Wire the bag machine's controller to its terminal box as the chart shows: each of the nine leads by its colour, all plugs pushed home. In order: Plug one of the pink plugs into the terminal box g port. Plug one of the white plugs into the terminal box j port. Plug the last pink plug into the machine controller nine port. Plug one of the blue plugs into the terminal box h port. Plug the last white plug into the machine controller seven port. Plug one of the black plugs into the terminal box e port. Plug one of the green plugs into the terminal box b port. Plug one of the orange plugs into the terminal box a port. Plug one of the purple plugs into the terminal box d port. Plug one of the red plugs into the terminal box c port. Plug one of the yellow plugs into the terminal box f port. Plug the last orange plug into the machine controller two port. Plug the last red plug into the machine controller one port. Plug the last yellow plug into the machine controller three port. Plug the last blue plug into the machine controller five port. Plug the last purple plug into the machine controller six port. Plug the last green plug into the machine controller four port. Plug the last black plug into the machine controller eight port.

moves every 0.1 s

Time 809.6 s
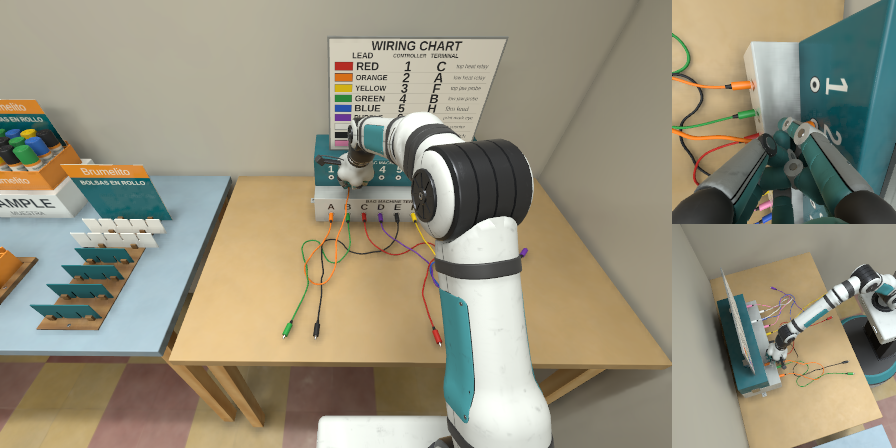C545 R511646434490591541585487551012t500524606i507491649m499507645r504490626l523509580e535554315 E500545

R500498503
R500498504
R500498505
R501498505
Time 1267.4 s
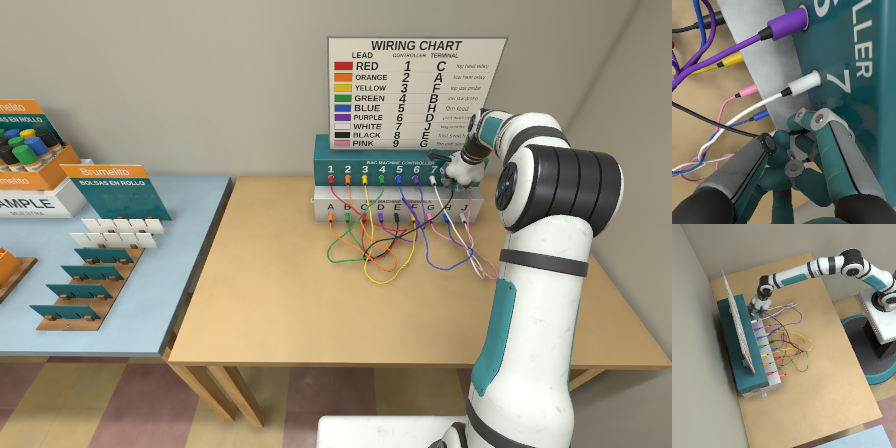C545 R587647430501596529596491525024t500524607i518493645m512519645r505489624l524509578e561558317 E500545

R500500494t500504493i498502499
R501500496i503500501
R501501499t500503494i504499501
R500501501t500503494i506498501
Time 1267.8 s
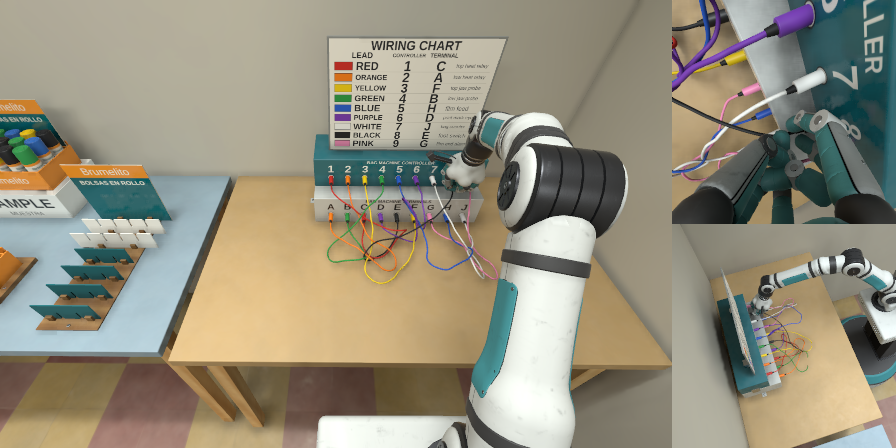C545 R587648429501596529596491525024t500525606i518494645m512519645r505489625l523509579e561557317 E500545

R500500501t500503494
Ri502499501
Ri500500501m500499501
hold
hold
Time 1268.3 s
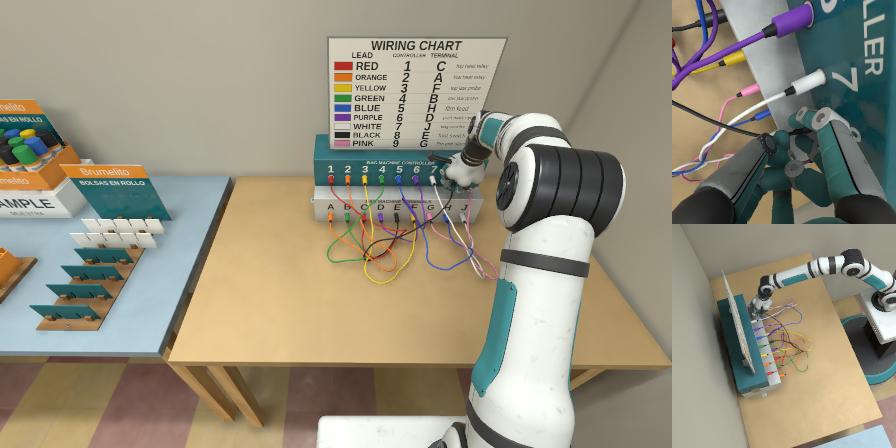C545 R587648429501596529596491525023t500525606i521492646m512519646r505489625l524509579e561558317 E500545

hold
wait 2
R500499501
hold
Ri500501500
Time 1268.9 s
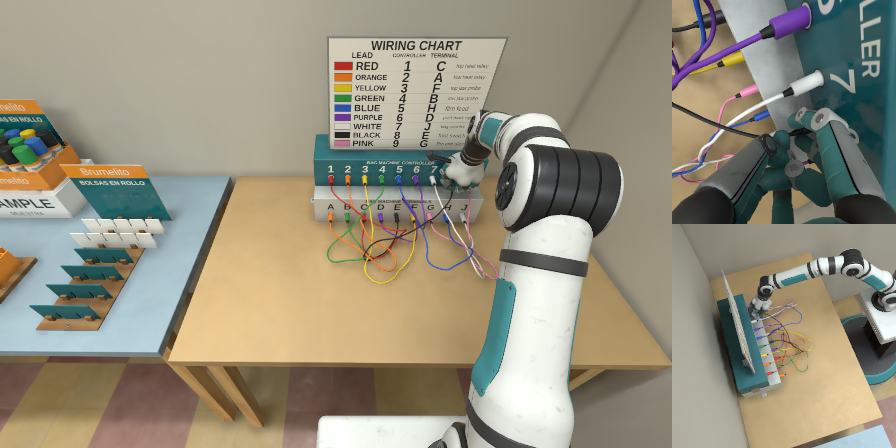C545 R587648430501596529596491525023t500525606i521492646m512518646r505489625l524509578e561558317 E500545

Ri501502500
hold
Ri502503500
R501499500
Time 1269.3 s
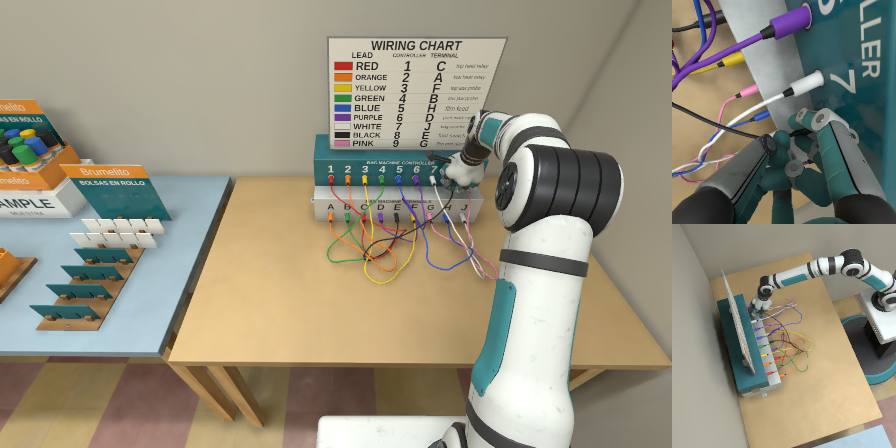C545 R587648430501596529596491525023t500525605i521493646m512518646r505489625l523509579e561558317 E500545

hold
Ri501502501m500498501
R500499499i494503500m497494500
Rm498493500
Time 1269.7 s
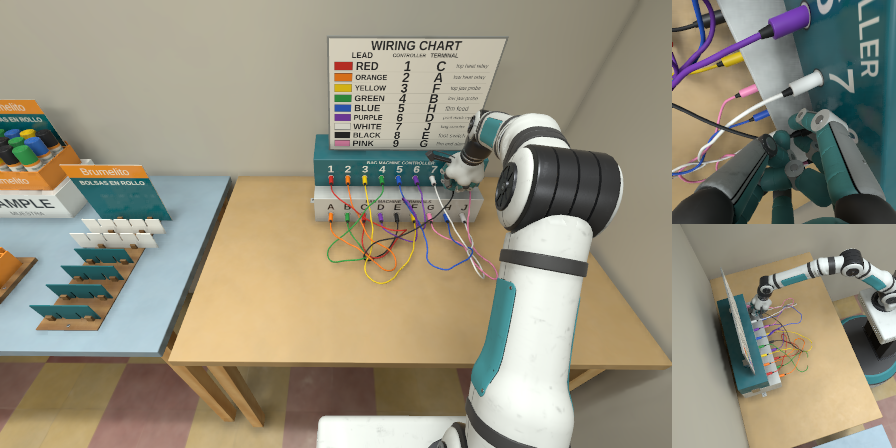C545 R587648430501596529596491525022t500525606i520494647m511517647r505489625l523509579e561558318 E500545

Rm499493500
Rm499492500
Rm500492499
Rm499492499
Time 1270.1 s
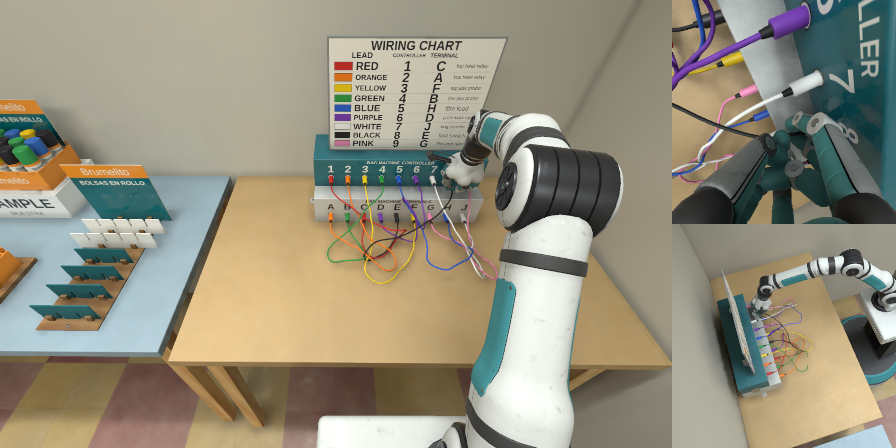C545 R587648430501596529596491525018t500525606i516494646m509511648r505489625l523509579e561558317 E500545

Rm499493499
Rt500503494m497494499
hold
hold
R501498500
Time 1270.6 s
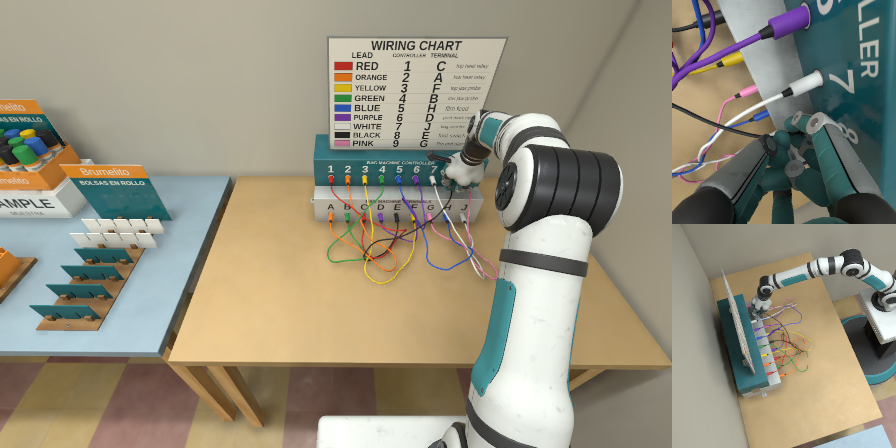C545 R587648430501596529596491525016t500525605i515493646m508509648r505489625l524509579e561558317 E500545

R501497500
R501497501
R501497501
R501497502
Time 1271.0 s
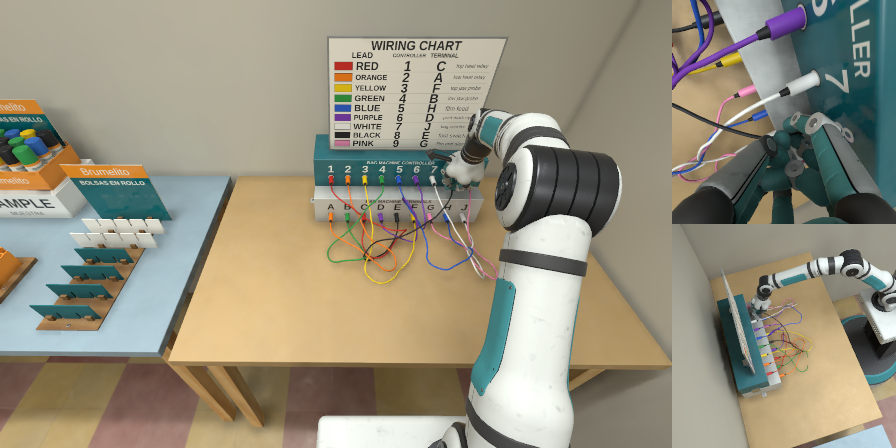C545 R587647431501596529596491525015t500525604i514493646m506508648r505490625l523510579e561559318 E500545

R501497502
Rt500503494m499498499
R501499501t500503494m499497498
Rt500503495m500496498
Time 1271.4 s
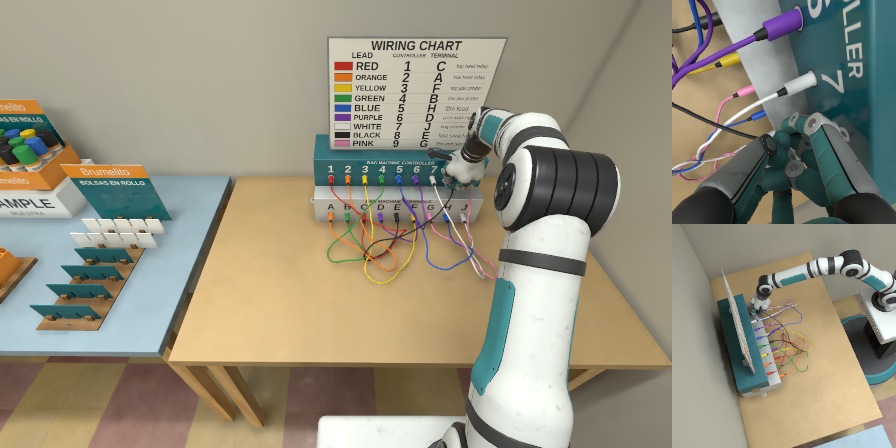C545 R587647431501596528596491526014t500525606i512492645m504508647r505489625l524509579e562559318 E500545

Rm500495497
Rm502494497
Rt500503493m502493497
R501499500500501500500m503492498
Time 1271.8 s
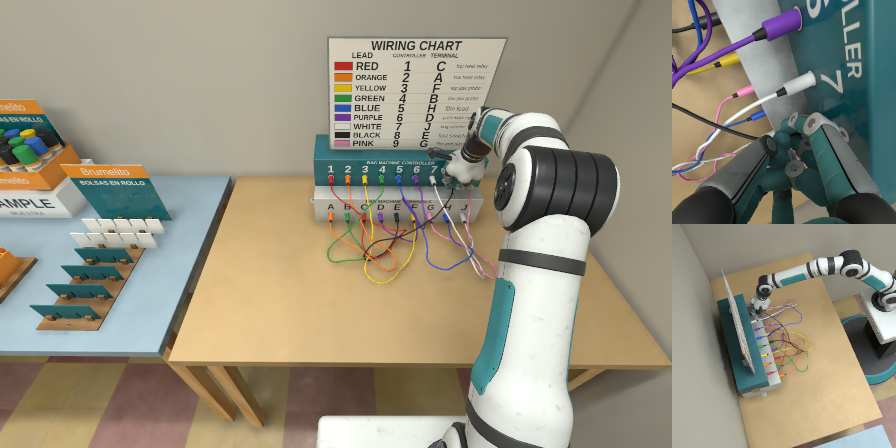C545 R587647431501596529596491525014t500525605i511492645m504507646r505490625l524510579e562559318 E500545

hold
hold
R501500501
R502500503
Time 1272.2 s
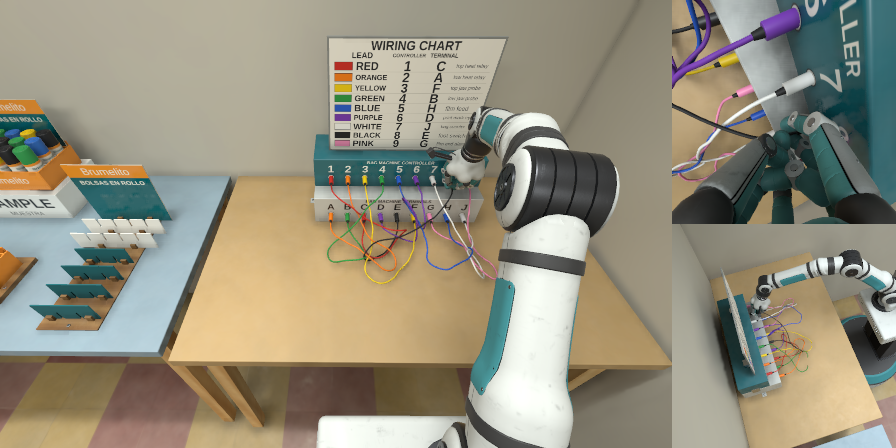C545 R587647431501596528596492525013t500524605i511490645m504505646r505489625l524509579e562559319 E500545

R502500504
R502500504
R501499503
Rm502503502
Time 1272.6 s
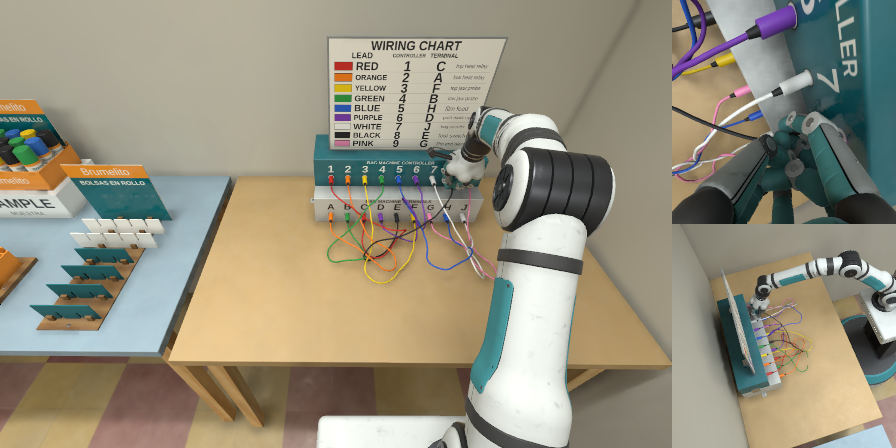C545 R588647432501596528596492525011t500525605i510489644m502503645r505489625l524510579e562560320 E500545

Rt500503494m505506503
Rt500503495m508509505
Rm510507505
Rm512505504
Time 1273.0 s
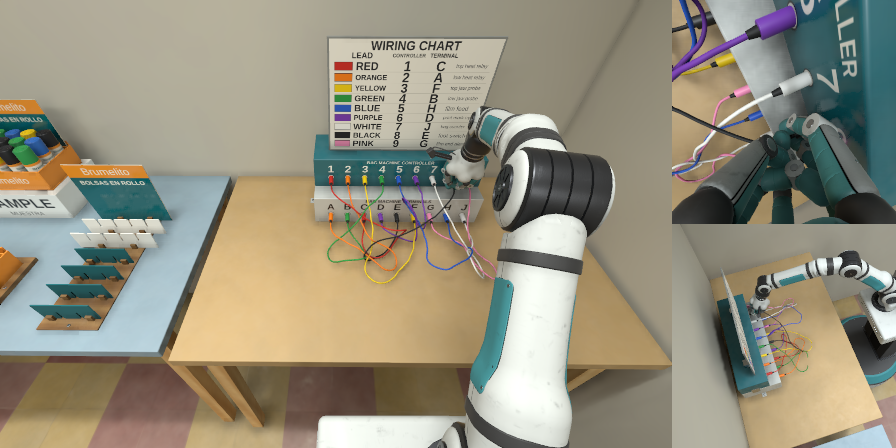C545 R588647432501596528596492525016t500525604i509492644m505511648r505490625l523510579e562560320 E500545

Rt500503494m512500503
Rt500503494m509494500
hold
hold
Rt500503495i503500501m503506500
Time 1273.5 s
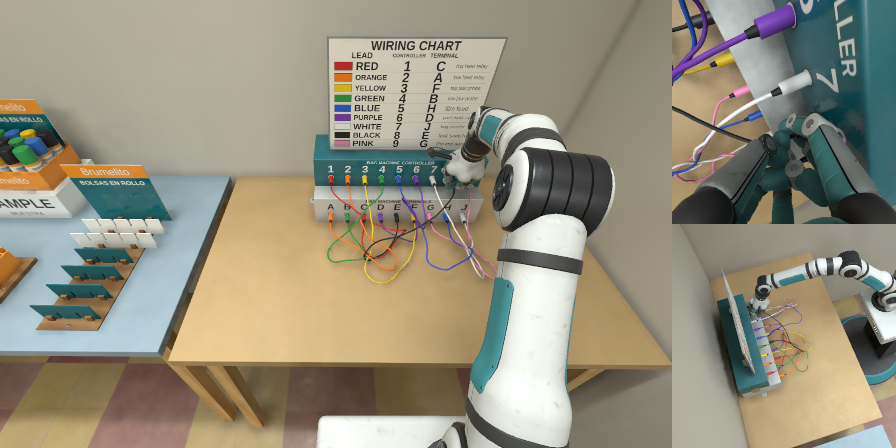C545 R588647432501596528597492525020t500524605i508492643m512513651r505489625l524509579e562560320 E500545

Ri504501501
Ri506502501m503506500
Rt500503494i508503502m504506500
Rt500503494i509505503m501501500
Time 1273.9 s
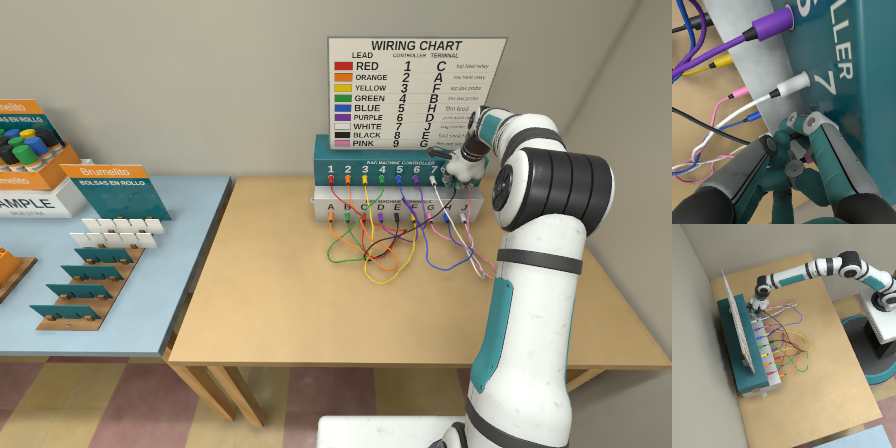C545 R588647433501596528597491525025t500525604i511491644m515519651r505490625l523510579e562560320 E500545

Ri507505503m500499500
Rt500503494i502505502
Rt500503495i495504499m499498500
Ri491502497m499497500
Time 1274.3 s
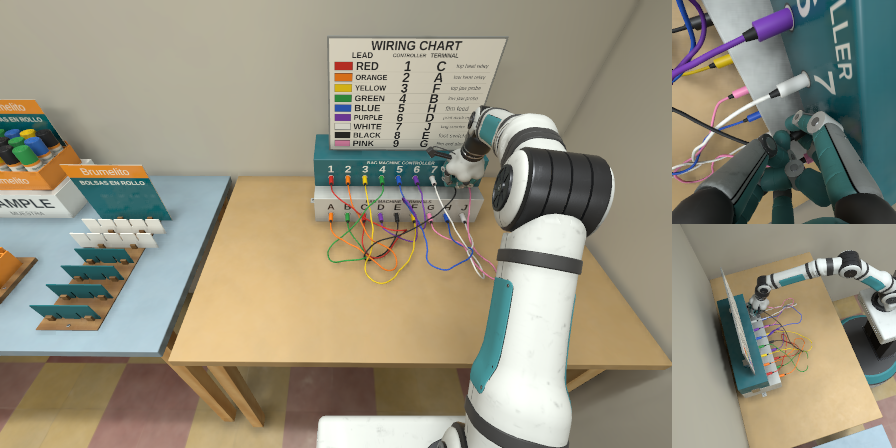C545 R588647433501596528596491525025t500524605i516493647m516519651r505489625l524509579e562560319 E500545

Rm498496499
Rm498494499
Rm498494498
Rm498494498
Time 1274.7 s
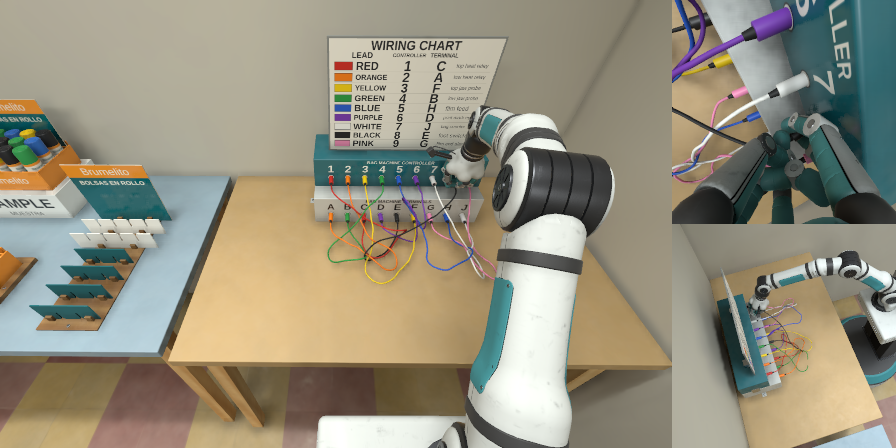C545 R588647433501596528597491525024t500524607i511492645m514518651r505489624l524509578e562560319 E500545

Rm499494498
Rm499495498
Ri502500499m502506500
Ri506498500m501508500
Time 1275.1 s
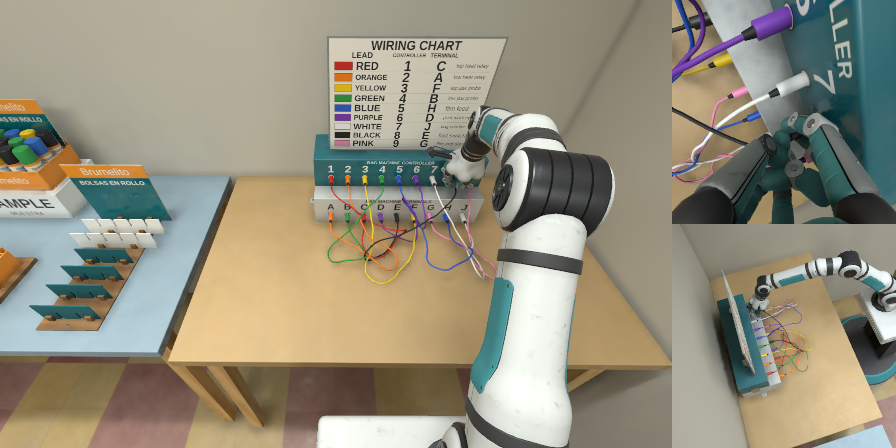C545 R588647433501596528597491525024t500525606i512491645m515519650r505489625l523509579e562560319 E500545

Rm500508499
Ri507499500m502507499
Ri507499500m503503499
Ri507500499m502499498
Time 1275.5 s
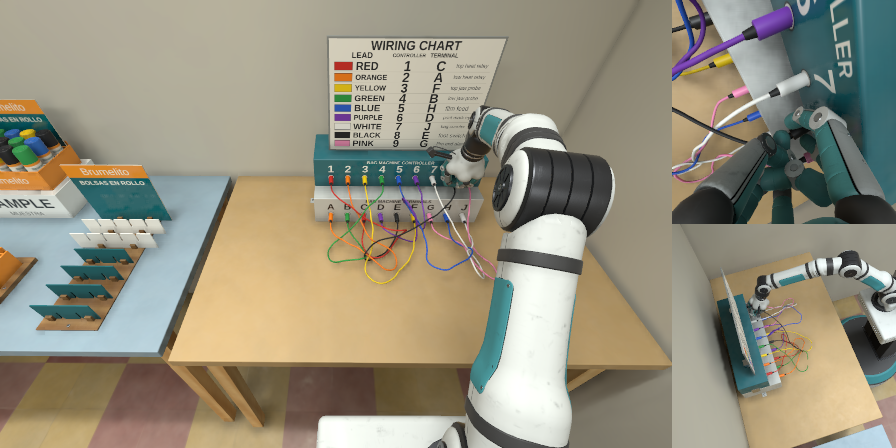C545 R588647433501596528597491525029t500524607i519489645m517526649r505489624l524509578e562560319 E500545

Ri507499499m500496497
Rt500504493i506498500
Ri503498501
hold
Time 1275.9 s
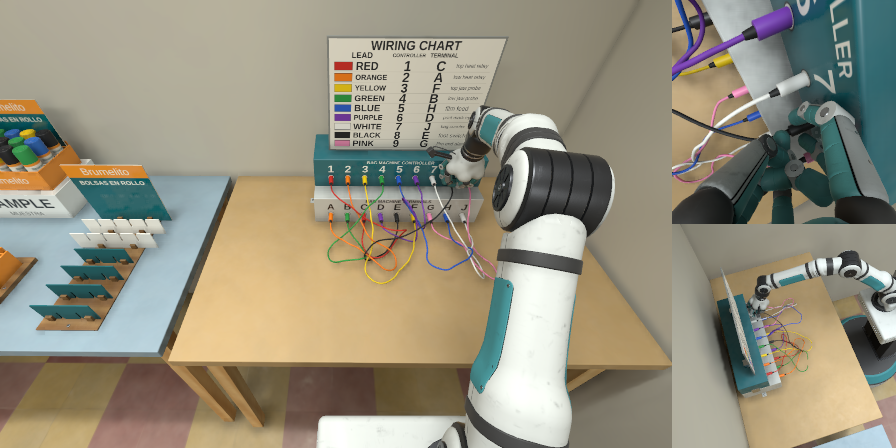C545 R588647433501596528597491525026t500525606i525487645m516522647r505489625l523509579e562560319 E500545

hold
R499499499
R498500498
R498500496i499501500
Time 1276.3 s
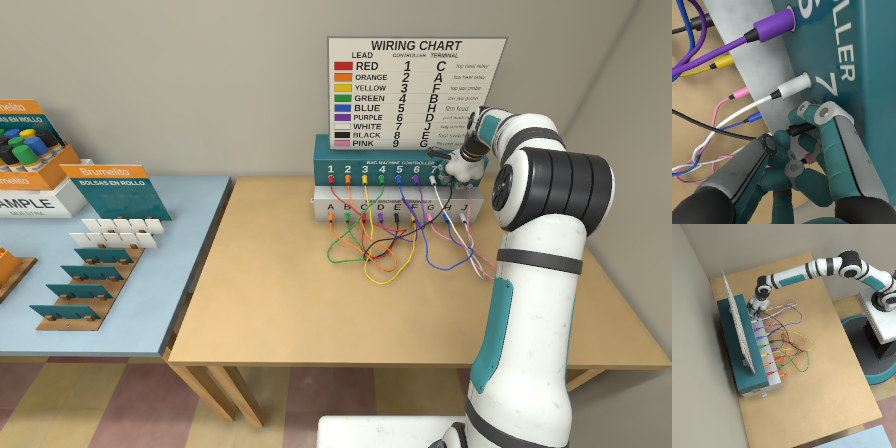C545 R587647432501596528597491525026t500525607i525487645m516522647r505489625l524509578e562560319 E500545

R499500494i500503501
R499499492
R500500491i500503501
R500500493
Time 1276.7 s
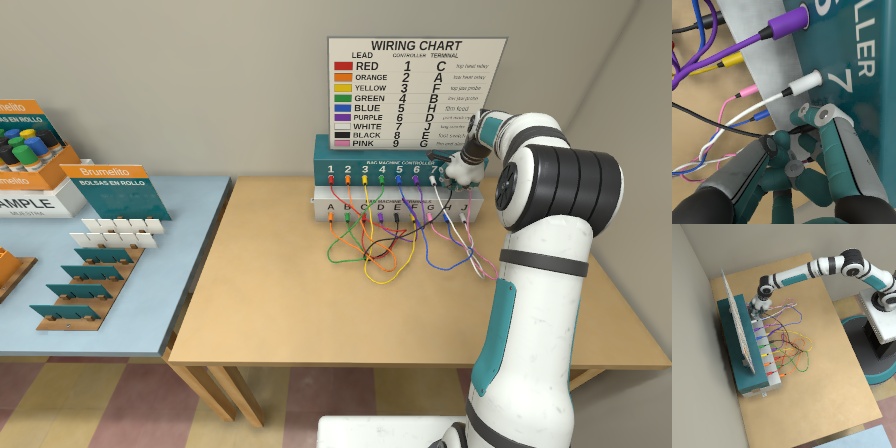C545 R587648429501596528597491525026t500525606i526490646m516522647r505489625l523509579e561558317 E500545

R500500495
R500499497
Ri500501500
hold
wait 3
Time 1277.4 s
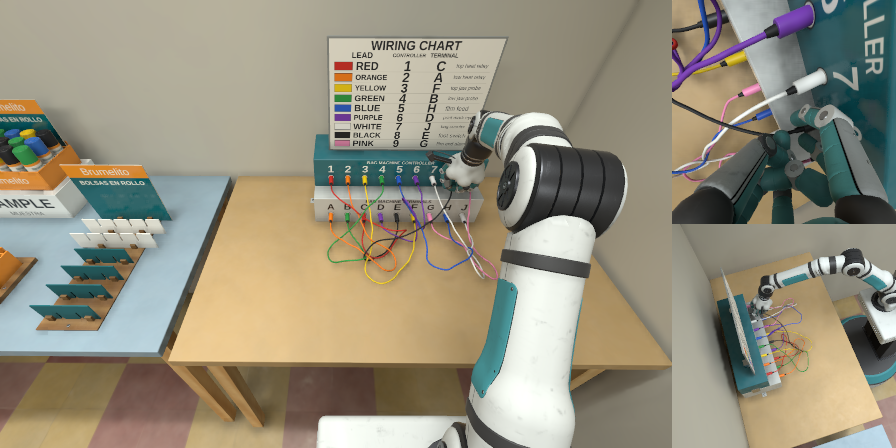C545 R587648429501596528597491525026t500525607i525491646m516522647r505489625l523509579e561557316 E500545

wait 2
R500499500
R500499501
R500499501
R500498501i500501501
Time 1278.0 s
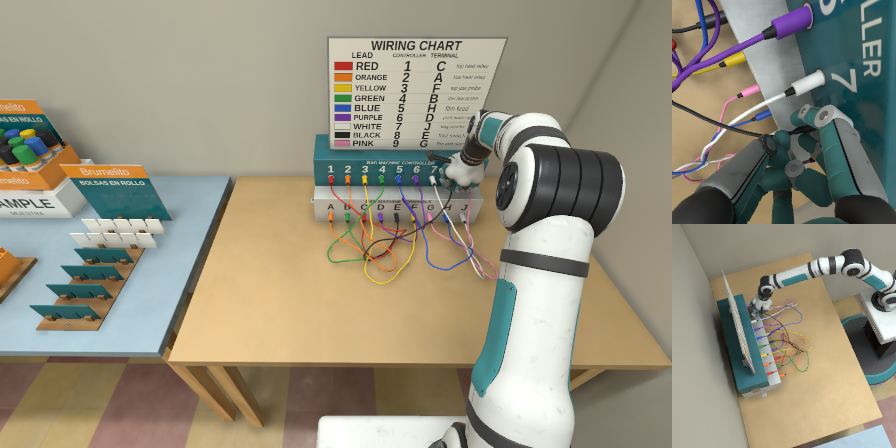C545 R587648429501596528597491525026t500525607i525491646m516522647r505489625l523509578e561558317 E500545

hold
Ri500502501
hold
hold
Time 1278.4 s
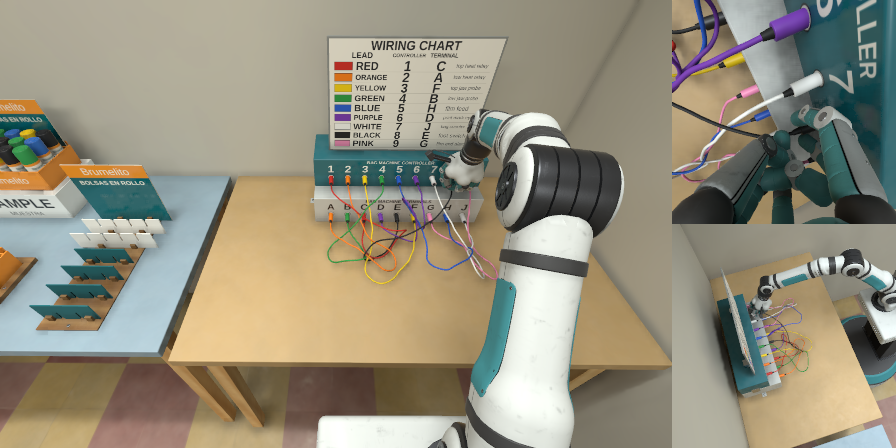C545 R587648430501596528597491525026t500525606i525492647m516522647r505489625l523509579e561558317 E500545

Ri499501499
Ri499500498
Ri492502499m496495500
Ri493501500
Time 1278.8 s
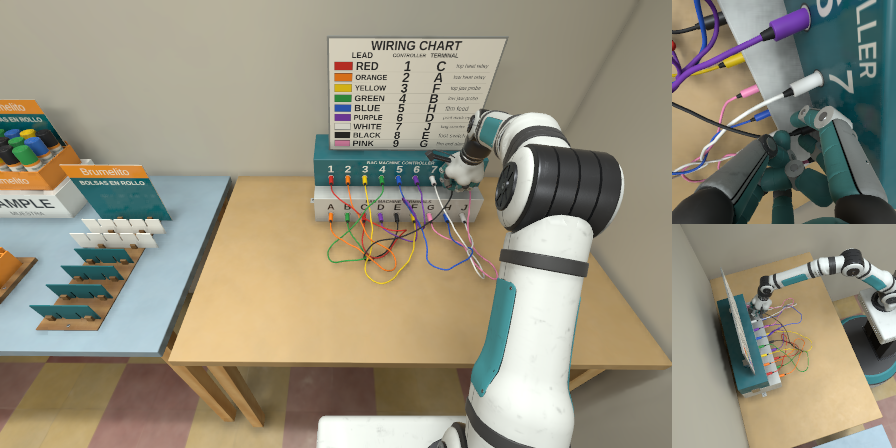C545 R587648430501596528597491525026t500525606i524492646m515521647r505489625l523509579e561558317 E500545

Rm496495500
Ri494502500m496494500
Ri494503500m496494500
Ri494503500m496494500
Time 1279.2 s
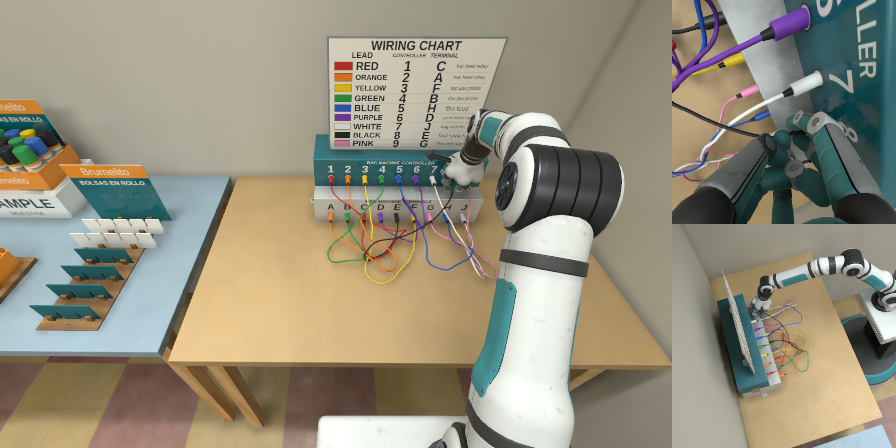C545 R587648430501596528597491525021t500525607i517494647m510515647r505489625l524509578e561558317 E500545

Ri494504500m497495499
Ri494504499m496494499
Ri495505499m497493499
Ri493506498
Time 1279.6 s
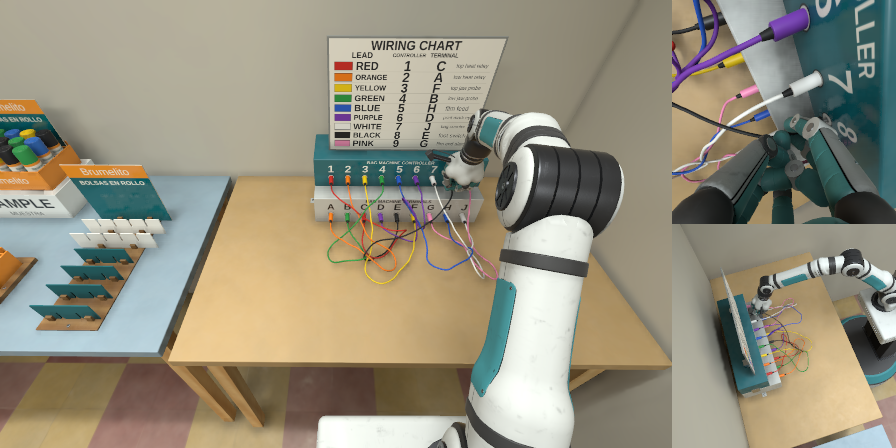C545 R587647430501596529597491525019t500525606i514495649m508513648r505489625l523509579e561558317 E500545

Ri492507496m497489496
Ri489509493m496487493
Rm499488494
hold
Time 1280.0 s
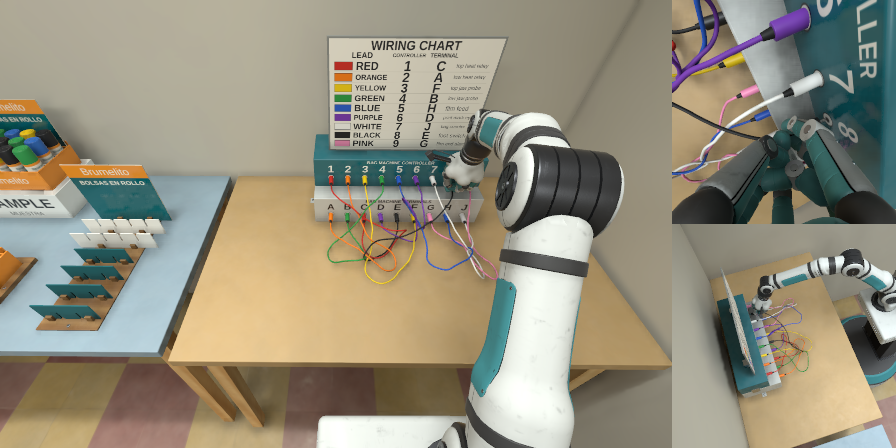C545 R587648429501596528597491525016t500525605i509494648m504511647r505490625l523510579e561558317 E500545

R501498500t500503493i500503499m504498499
R501497500t500503494i501506498m507498499
R501497500i502508498m510498499
R501496500t500503495i501510497m510495499
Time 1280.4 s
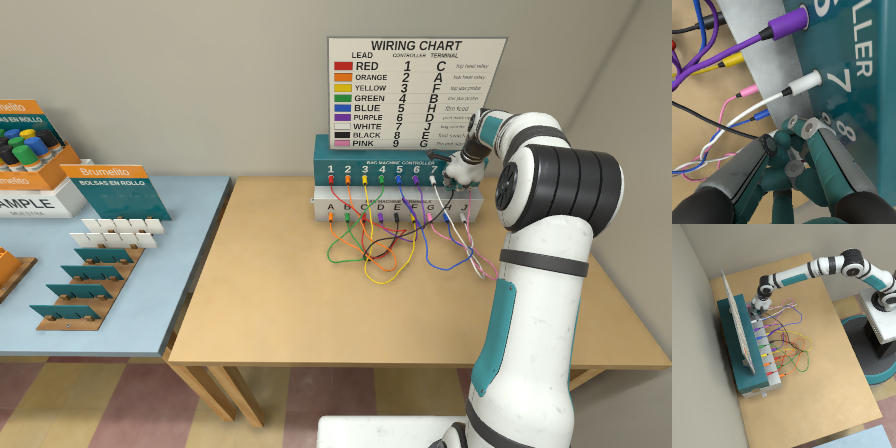C545 R587647430501596528597491525018t500525606i511495647m506513646r505490625l524509579e561558317 E500545

R501496501i499511497m509494499
R500497502i497512497m507491500
hold
hold
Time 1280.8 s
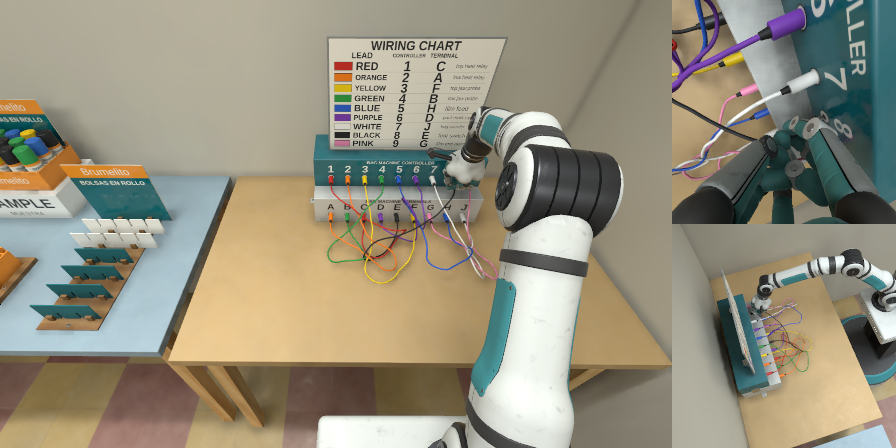C545 R587646430501596528597492525017t500525605i510497646m506512647r505490625l523510579e561558318 E500545

hold
hold
hold
hold
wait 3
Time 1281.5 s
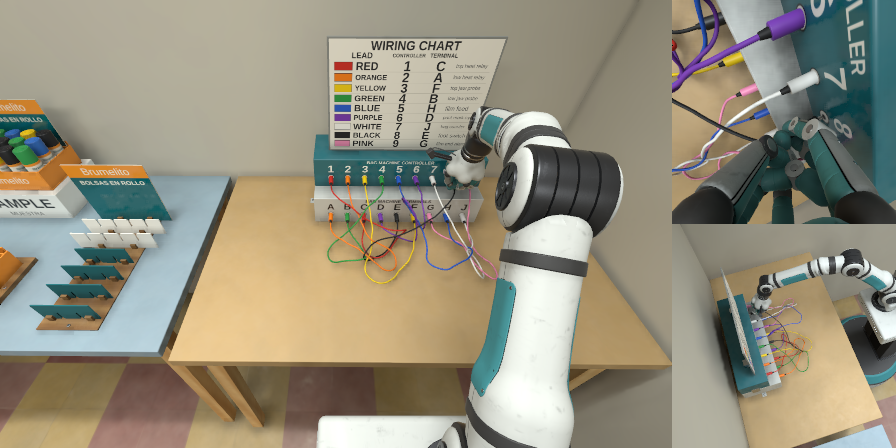C545 R587646430501596528597492525017t500525605i510497647m506512647r505490625l523510579e561558318 E500545

R500499500
hold
R500498499
R499498498
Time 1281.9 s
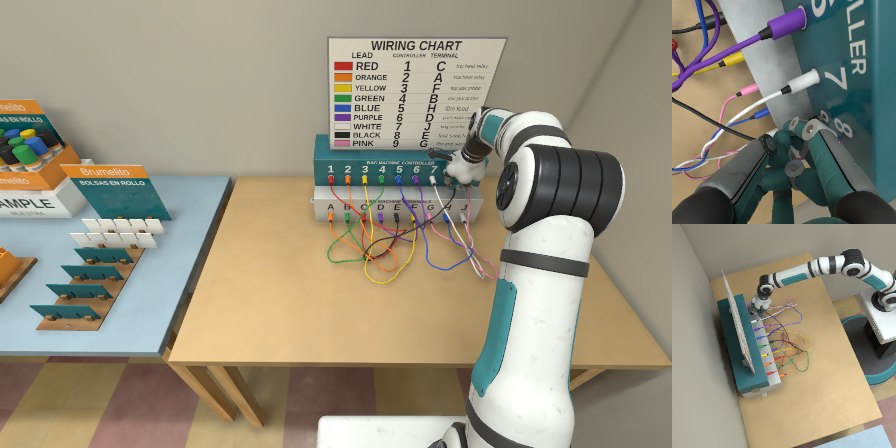C545 R587646430501596528597491525018t500525606i511497647m507512648r505490625l524510579e561558317 E500545

R499499498
R499499498
R500499498
hold
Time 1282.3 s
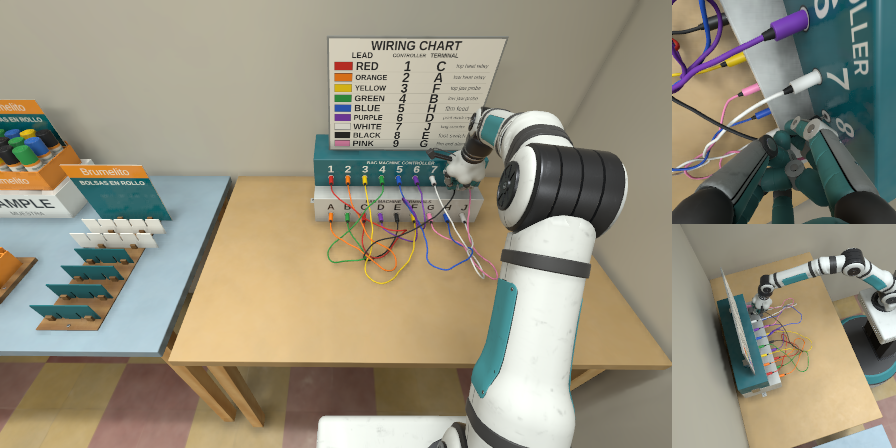C545 R587646429501596528597491525019t500525606i513498648m509513648r505490625l524510579e561557316 E500545

hold
hold
hold
hold
hold
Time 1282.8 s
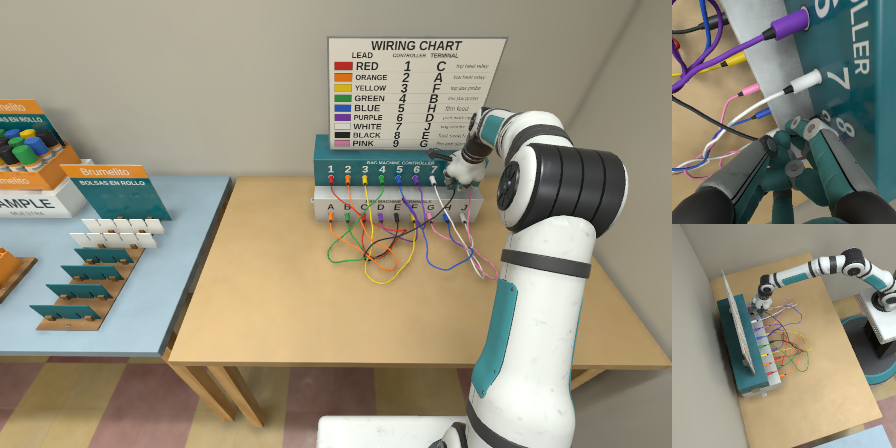C545 R587646429501596528597491525019t500525605i513498648m509513649r505490625l523510579e561557316 E500545

R500500499502500500500
R500500498504500500500
R500500498505500500500
R500499498505500500500
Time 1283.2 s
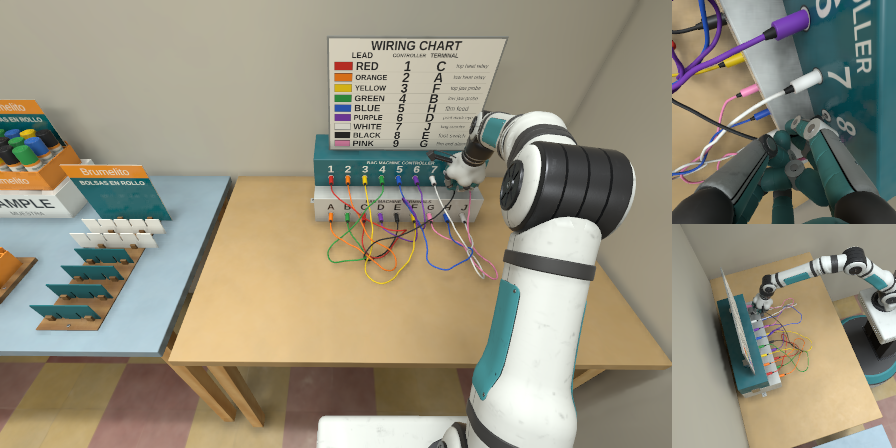C545 R587646429501594533597490524019t500525606i513498648m509514649r505490625l524510579e561555314 E500545

hold
hold
hold
hold
hold
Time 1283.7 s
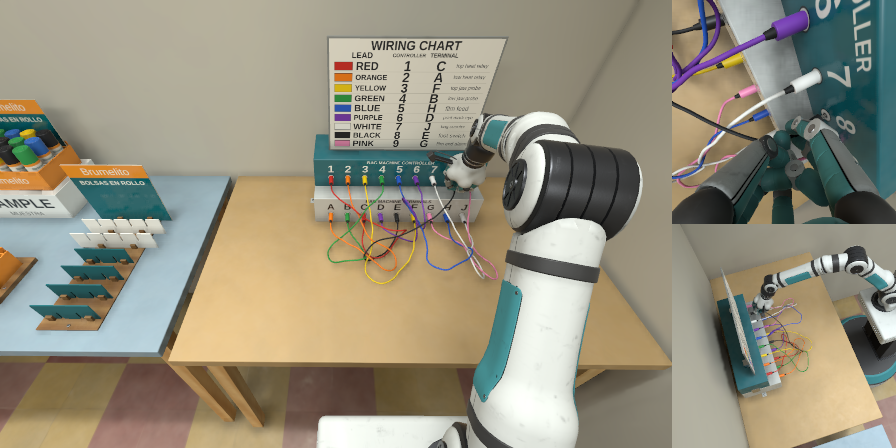C545 R587646429501594535597490524020t500525605i513498648m510514649r505490625l523510579e561554313 E500545

hold
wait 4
R499499500
hold
R500499499
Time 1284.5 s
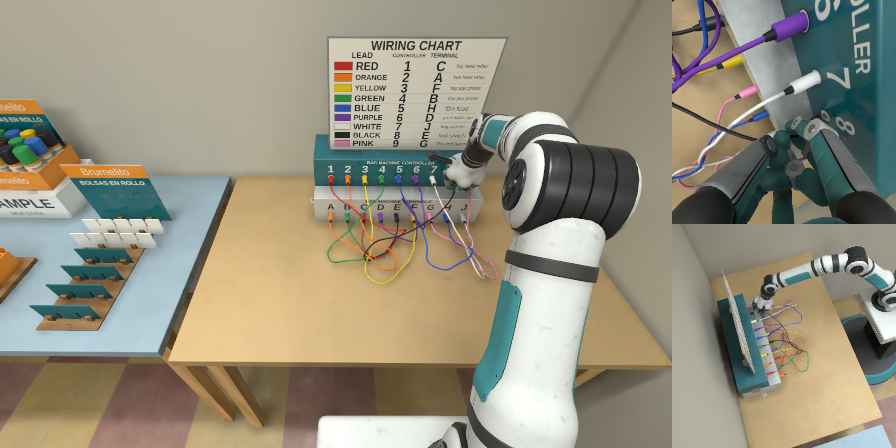C545 R586646429501594535597490524020t500525605i513498648m509514649r505490625l523510579e561555314 E500545

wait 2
R500499500
R500499501
R500499502
R500500502
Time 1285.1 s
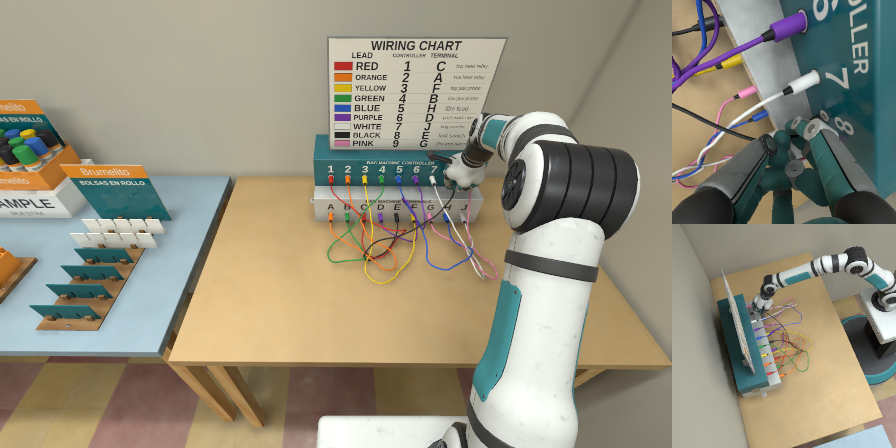C545 R587646429501594535597490524019t500525607i513498648m509514649r505489625l524509579e561555314 E500545

R500500502
R500500502
R500500502
hold
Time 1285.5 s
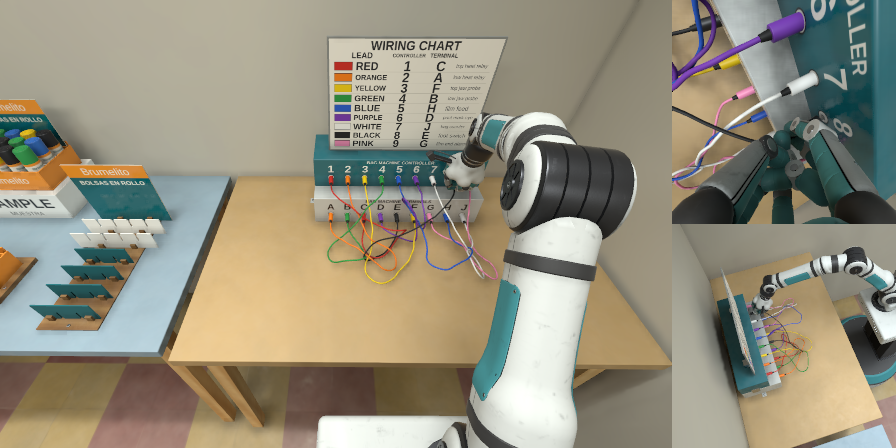C545 R587647430501594535597490524018t500525605i511498647m507512648r505490625l523510579e561555315 E500545

hold
hold
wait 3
R500499501
R499500502
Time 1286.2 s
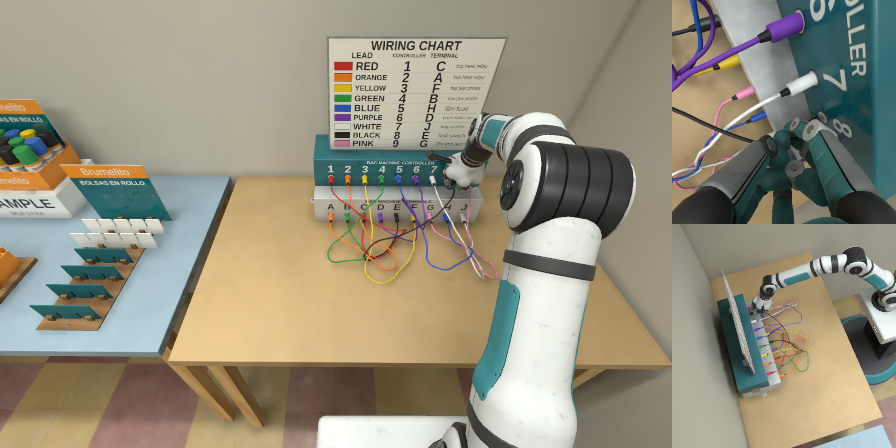C545 R587647430501594535597490524017t500525605i510498647m507512647r505490625l523510579e561556315 E500545

R499500503
R499500504
hold
hold
